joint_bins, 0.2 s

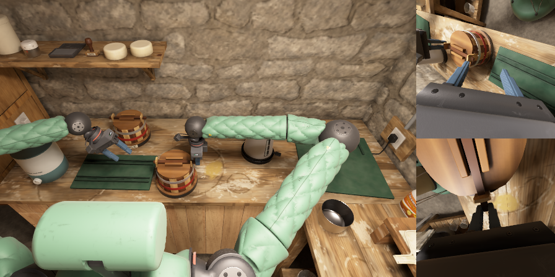R joints 117 49 -110 128 -77 80 -13, 594 -165 1060, 0 0 -100, 100 -5 0, 13. L joints 124 61 -113 129 126 -57 54, 574 151 1145, -3 -56 -82, 4 82 -57, 70. Torso joints 643. Base. Camera -91 -176 1873, 71 -4 -70, -5 -100 0

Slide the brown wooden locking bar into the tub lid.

128 126 129 127 128 128 130 1 128 128 128 128 128 128 128 163 128 128 128 128
